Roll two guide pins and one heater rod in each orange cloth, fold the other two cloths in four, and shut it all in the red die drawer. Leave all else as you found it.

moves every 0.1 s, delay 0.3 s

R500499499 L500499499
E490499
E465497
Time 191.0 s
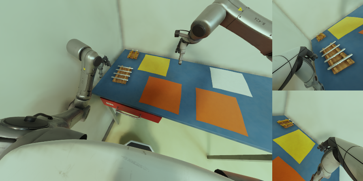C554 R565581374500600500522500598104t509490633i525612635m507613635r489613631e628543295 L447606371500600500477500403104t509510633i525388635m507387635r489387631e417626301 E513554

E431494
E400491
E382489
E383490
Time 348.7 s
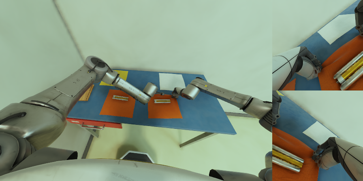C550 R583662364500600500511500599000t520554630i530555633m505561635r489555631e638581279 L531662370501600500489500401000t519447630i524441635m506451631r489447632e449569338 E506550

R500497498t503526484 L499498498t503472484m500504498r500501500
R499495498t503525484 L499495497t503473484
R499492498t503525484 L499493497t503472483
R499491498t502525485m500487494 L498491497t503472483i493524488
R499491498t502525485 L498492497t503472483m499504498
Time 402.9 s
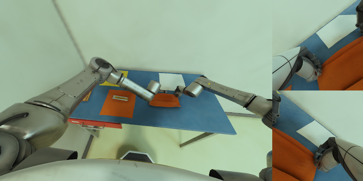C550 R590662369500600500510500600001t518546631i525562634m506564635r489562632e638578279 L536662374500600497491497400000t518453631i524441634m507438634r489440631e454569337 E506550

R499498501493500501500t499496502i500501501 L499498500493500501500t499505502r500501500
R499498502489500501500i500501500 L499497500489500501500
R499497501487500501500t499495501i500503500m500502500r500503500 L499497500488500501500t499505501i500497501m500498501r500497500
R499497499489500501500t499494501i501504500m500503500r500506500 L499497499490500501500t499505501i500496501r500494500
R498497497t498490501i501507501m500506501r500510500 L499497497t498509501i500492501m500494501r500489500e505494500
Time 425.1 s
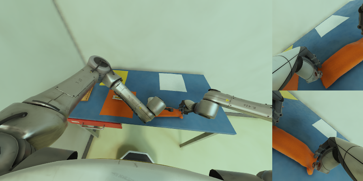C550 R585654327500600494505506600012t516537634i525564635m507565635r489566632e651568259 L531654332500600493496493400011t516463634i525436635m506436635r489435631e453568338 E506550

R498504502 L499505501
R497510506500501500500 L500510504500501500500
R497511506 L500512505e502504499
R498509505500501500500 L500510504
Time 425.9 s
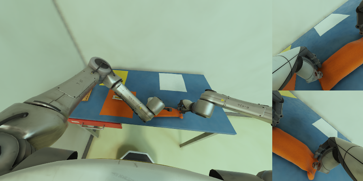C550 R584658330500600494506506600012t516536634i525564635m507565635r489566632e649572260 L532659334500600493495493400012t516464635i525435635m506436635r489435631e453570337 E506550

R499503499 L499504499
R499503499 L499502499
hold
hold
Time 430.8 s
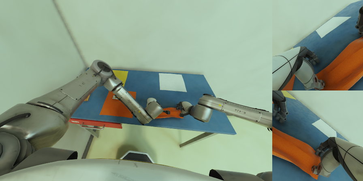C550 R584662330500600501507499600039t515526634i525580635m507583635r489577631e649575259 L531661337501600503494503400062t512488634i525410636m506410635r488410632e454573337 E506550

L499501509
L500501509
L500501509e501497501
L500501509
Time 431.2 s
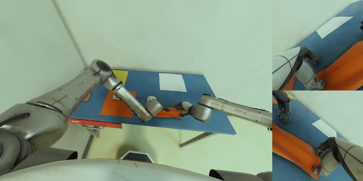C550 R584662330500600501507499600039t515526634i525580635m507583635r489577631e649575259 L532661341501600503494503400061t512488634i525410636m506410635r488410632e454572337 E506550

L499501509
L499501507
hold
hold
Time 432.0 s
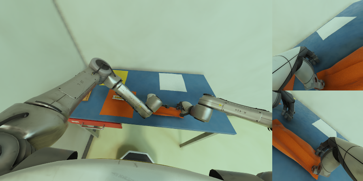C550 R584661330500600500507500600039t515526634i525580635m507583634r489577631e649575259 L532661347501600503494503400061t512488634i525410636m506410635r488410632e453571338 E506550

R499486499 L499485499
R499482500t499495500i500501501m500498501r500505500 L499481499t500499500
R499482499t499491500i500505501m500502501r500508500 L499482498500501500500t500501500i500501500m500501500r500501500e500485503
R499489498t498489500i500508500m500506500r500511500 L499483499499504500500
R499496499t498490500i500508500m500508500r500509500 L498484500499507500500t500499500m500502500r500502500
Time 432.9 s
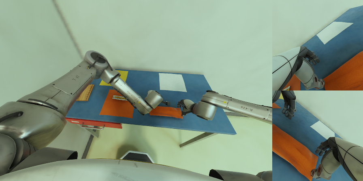C550 R584655329500600500507500600058t513514634i525588636m507588635r488588631e650571258 L532651347501600502486503401058t513486634i525411636m506412635r488411632e451563339 E506550

R491484496506501499500 L483491502498517501500t501485497i499510499m500507499e475480501
R486485494507501499500 L483494502498517501500t500500501i500503500m500502500r500503500e477483500
R480486493508501499500 L483496503499516500500t499500500i500502500m500501500
R478488493508501499500 L483497503500515500500t498509502m500500501
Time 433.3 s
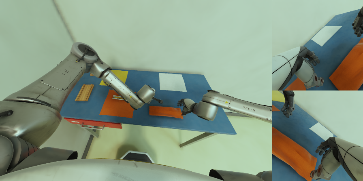C550 R583651329500600504508496600061t512512634i525589636m507590635r488590631e651570257 L526646347500600500462500407048t514479634i525415635m506415635r488416632e441555340 E506550

R484492496505501499500e495522496 L488498502500510500500t499504500i500499500
Re495529484
R499500498e494534477
Re492537475
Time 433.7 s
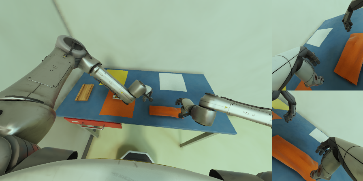C550 R576645327501599515509485598061t512512634i525589636m507590635r488590631e650573258 L520643349499600499442499418044t514478634i525419635m506417635r488418632e430548340 E506550

Re490538475
R499499499501500500500e486539474
Re482541474 L498499499
Re478542475
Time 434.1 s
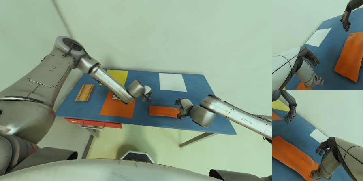C550 R575645327501599515509485598061t512512634i525589636m507590635r488590631e647587249 L520644349499600499441498419045t514480634i525419635m506418635r488418632e429548340 E506550

Re473543476
R499500499e469542477
R494498497502500499500e470536482 L494499500500504500500t500498500m500501500r500502500
R484495495506500499500e461540481 L485499502500510500500t500494499i500503500m500502499
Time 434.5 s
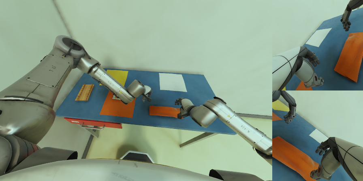C550 R575645327501599515509485598061t512512634i525589636m507590635r488590631e640604238 L520644349499600499441498419045t514480634i525419635m506418635r488418632e429548340 E506550

R483494494506501499500e458540480 L479498504500515500500t500499500i500501500m500502500
R490496496e473524488 L475498504500517500500t500497500i500501500m500501500r500502500
R497498498e491507497 L480498503499513500500t501488498i500506499m500504499
L491499501499506500500t500501500i500501500m500501500
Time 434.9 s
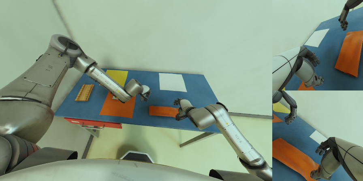C550 R571644326501598520509480598061t512512634i525589636m507590635r488590631e626621228 L516644350499600499434498425041t514477634i525420635m506419635r489419632e425547339 E506550

L499500500t499503500
hold
hold
hold
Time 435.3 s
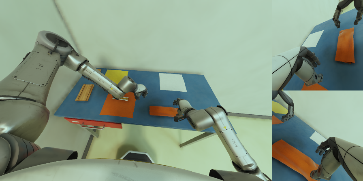C550 R571643326502598521510479597061t512512634i525589636m507590635r488590631e620627225 L510644351499600498423498436036t515474634i525422635m506422635r489421632e418543337 E506550

Ri500501500
Rt501508501i500511499m500505501r500501501
Rt507540498i501531493m500518501r499513501
Rt512568486i503552480m499545497r497536495
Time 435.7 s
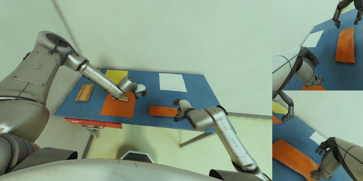C550 R571643326502598521510479597061t512512634i525589636m507590635r488590631e620627225 L510644351499600498423498436040t514477634i525421635m506421635r489421632e418543337 E506550

Rt516581467i503552472m498560483r495546488 L499499499
Rt512557469i502534477m498550479r494550476
Rt507528480m499526483r495532479
Rt502507495i501505494m500511490
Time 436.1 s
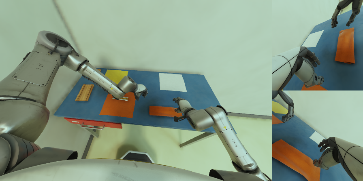C550 R571643326502598521510479597050t520559630i527630625m506621637r487614630e620627225 L510644351499600498423498436040t514477634i525421635m506421635r489421632e418543337 E506550

Rt501505495m500508492r499506494
Rt501504496i500502498r500503497
R497500499500500502500
R492500497500500506500e500500499
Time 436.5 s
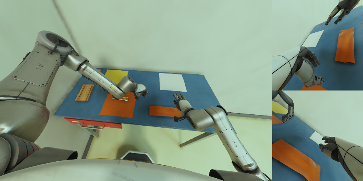C550 R571643326502598521510479597040t529600606i529654606m505660615r481654607e620627225 L510644351499600498423498436040t514477634i525421635m506421635r489421632e418543337 E506550

R484501495500500512500e501499498
R476501492499501518500e500499497
R469500489497503524500e500500495
R464497487495504531500e500500493
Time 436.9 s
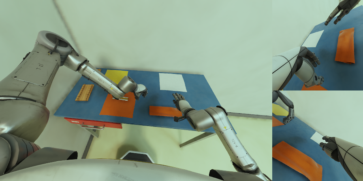C550 R568644325496598521511479597040t530604601i529655604m505665610r481657605e620627225 L510644351499600498423498436040t514477634i525421635m506421635r489421632e418543337 E506550

R460492485493505537500e500499491
R458486483489508543500e500498490
R458478482485511549500e501498488
R463470483481514554500e501498486
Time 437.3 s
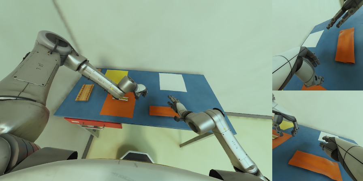C550 R553643321460590517521491597040t530605601i529655604m505665610r481657605e620627222 L510644351499600498423498436040t514477634i525421635m506421635r489421632e418543337 E506550

R471463487477516559500e501498485
R483458493471519562500e501497484
R497457500466521565500e500497483
R512461508462523567500e500496482
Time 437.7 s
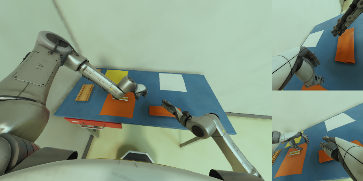C550 R535631314411544512529534589040t530605601i529655604m505665610r481657605e620626217 L510644351499600498423498436040t514477634i525421635m506421635r489421632e418543337 E506550

R528470516458524568500e499496482
R542482522455525570500e498497482
R552497525454526571500e495498482
R557514524454527571500e491501482
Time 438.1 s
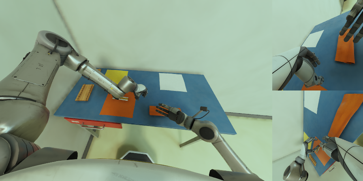C550 R536611316415467541491586550040t530605601i529655604m505665610r481657605e620624209 L510644351499600498423498436040t514477634i525421635m506421635r489421632e418543337 E506550

R555528519456529571500e485505482
R548540512460530571500e478511483
R536547504464531571500e470516484
R521550497468532569500e460521486
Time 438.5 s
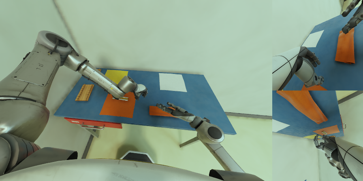C550 R561612329488461591419557513040t530605601i529655604m505665610r481657605e619623202 L510644351499600498423498436040t514477634i525421635m506421635r489421632e418543337 E506550

R504547491473532565500e451523489
R489541488478530560500e447523492
R481533486482527553500e447520495
R477526487485524545500e451516498
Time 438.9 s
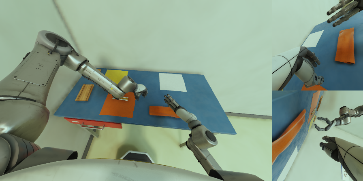C550 R577634331538529588415475546040t530605601i529655604m505665610r481657605e607629195 L510644351499600498423498436040t514477634i525421635m506421635r489421632e418543337 E506550

R475521488487520538500e456512500
R476516489489517532500e462509501
R479512490491514526500e470507502
R483508493493510519500e478505502
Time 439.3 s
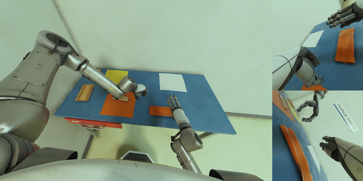C550 R569650325526575560471447580040t530605601i529655604m505665610r481657605e586637191 L510644351499600498423498436040t514477634i525421635m506421635r489421632e418543337 E506550

R488505495495506512500e485503503
R494502497497503506500e492501502
R498500498e498501502
R500499499500500501500e501501502
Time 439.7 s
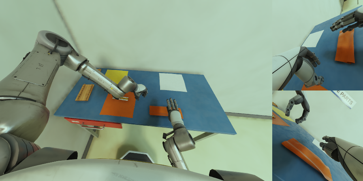C550 R560656321507588547505453588040t530605601i529655604m505665610r481657605e572640191 L510644351499600498423498436040t514477634i525421635m506421635r489421632e418543337 E506550

Re501501501
hold
hold
hold
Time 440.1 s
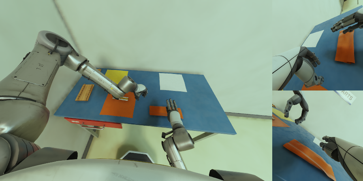C550 R559656320504589545509455589040t530605601i529655604m505665610r481657605e570640191 L510644351499600498423498436040t514477634i525421635m506421635r489421632e418543337 E506550

hold
R501500499
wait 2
R500510505e511501507
R501521511e513503512
R502524513e505504512
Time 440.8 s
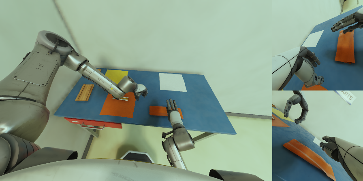C550 R559656320504589545509455589040t530605601i529655604m505665610r481657605e570640191 L510644351499600498423498436040t514477634i525421635m506421635r489421632e418543337 E506550

R501521510501501500500e497504509
R500516507e499503507
R500511504e503502506
R501508502e506500505
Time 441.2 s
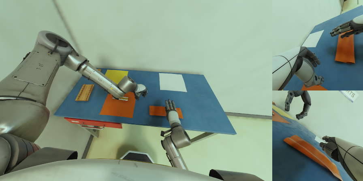C550 R559665325504589545509455589040t530605601i529655604m505665610r481657605e573641194 L510644351499600498423498436040t514477634i525421635m506421635r489421632e418543337 E506550

R501507501e507500504
R500505500
R500503500
R500503500
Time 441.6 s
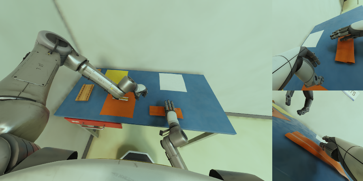C550 R560670327505589546509454588040t530605601i529655604m505665610r481657605e574641196 L510644351499600498423498436040t514477634i525421635m506421635r489421632e418543337 E506550

hold
hold
hold
R500501499
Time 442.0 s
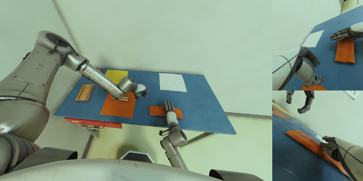C550 R560672327505589546509454588040t530605601i529655604m505665610r481657605e574641197 L510644351499600498423498436040t514477634i525421635m506421635r489421632e418543337 E506550

R500502500
R500501502501500499500
R500500503
R500501505502500500500e502502506
R501501508502500500500e506502509
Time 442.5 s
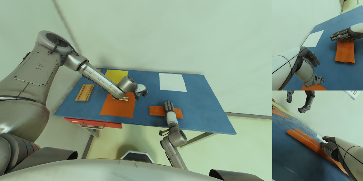C550 R560672327505589546509454588040t530605601i529655604m505665610r481657605e574642197 L510644351499600498423498436040t514477634i525421635m506421635r489421632e418543337 E506550

R501501510502500500500e508502512
R501500510e508502513
R501500511501500500500e504503512
R501500511502500500500e501503512
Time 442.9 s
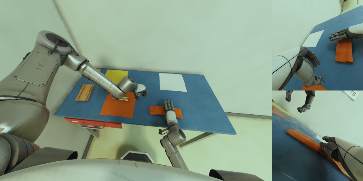C550 R560673331505588548509452587039t531605601i529655604m505665610r481657605e574642199 L510644351499600498423498436040t514477634i525421635m506421635r489421632e418543337 E506550

R501500510t500499501e500503511
R501500510
R501500510501500500500
R501500510
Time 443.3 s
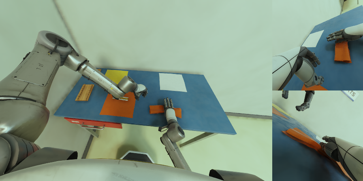C550 R561673336505587550509450586039t531605601i529655604m505665610r481657605e576643203 L510644351499600498423498436040t514477634i525421635m506421635r489421632e418543337 E506550

R501499511
R501499511
R501500511501500499500
R501499510
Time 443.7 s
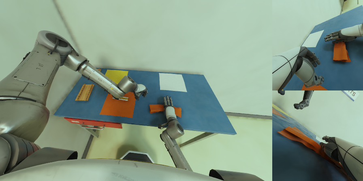C550 R561673340505586551509449586039t530605601i529655604m505665610r481657605e576644208 L510644351499600498423498436040t514477634i525421635m506421635r489421632e418543337 E506550

R501499505
R501499501
hold
hold
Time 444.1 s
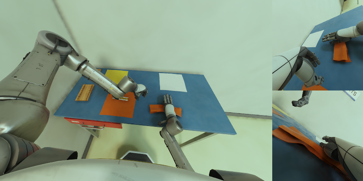C550 R561673345506586551509448585040t530604601i529655604m505665610r481657605e575645212 L510644351499600498423498436040t514477634i525421635m506421635r489421632e418543337 E506550

hold
hold
R500500501
R500501502
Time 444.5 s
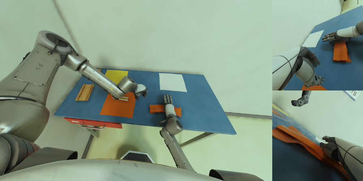C550 R562673345506586551508448585040t530604601i529655604m505665610r481657605e576645213 L510644351499600498423498436040t514477634i525421635m506421635r489421632e418543337 E506550

R500501503
R500500504
R500500505
R500500506
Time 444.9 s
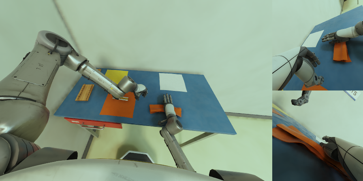C550 R562674346506586551508448585040t530605601i529655604m505665610r481657605e576645213 L510644351499600498423498436040t514477634i525421635m506421635r489421632e418543337 E506550

R501500506
R501500507
R501499507
R501499508
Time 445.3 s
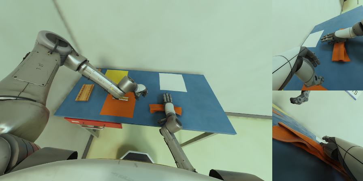C550 R562674349506586551508448585040t530605601i529655604m505665610r481657605e576645216 L510644351499600498423498436040t514477634i525421635m506421635r489421632e418543337 E506550

R501500509
R501500509
R501499510
R501499510
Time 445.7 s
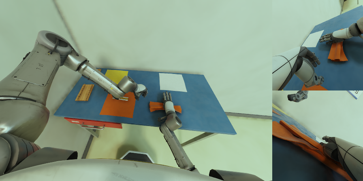C550 R562674352506586551508448585040t530605601i529655604m505665610r481657605e576646219 L510644351499600498423498436040t514477634i525421635m506421635r489421632e418543337 E506550

R501499511e504500514
R501499512e505499515
R502499513e506499516
R502500513e507499516
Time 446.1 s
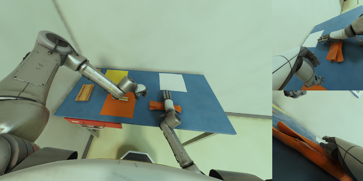C550 R563674357506586551508448585040t530604601i529655604m505665610r481657605e576646224 L510644351499600498423498436040t514477634i525421635m506421635r489421632e418543337 E506550

R501500508e506499510
hold
hold
hold
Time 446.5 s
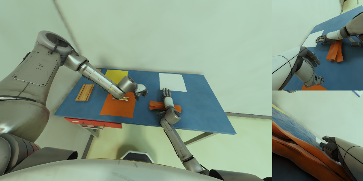C550 R563674363506585552508448585040t530604601i529655604m505665610r481657605e579646231 L510644351499600498423498436040t514477634i525421635m506421635r489421632e418543338 E506550

R501502496
R500502492
R500502488
R499502485
R499502485
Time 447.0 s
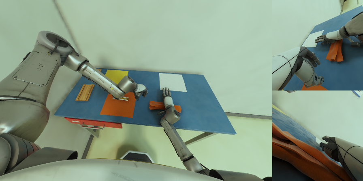C550 R563673363506585552508448585040t530604601i529655604m505665610r481657605e580646231 L510644351499600498423498436040t514477634i525421635m506421635r489421632e418543338 E506550

R499502486
R499503487
R500501489
R499498491
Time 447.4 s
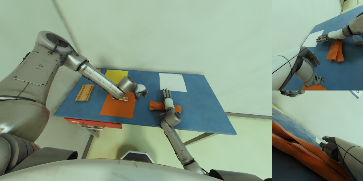C550 R563673358506585552508447585040t530604601i529655604m505665610r481657605e579646226 L510644351499600498423498436040t514477634i525421635m506421635r489421632e418543337 E506550

R499499490
R499499490
R499499490
R499499490
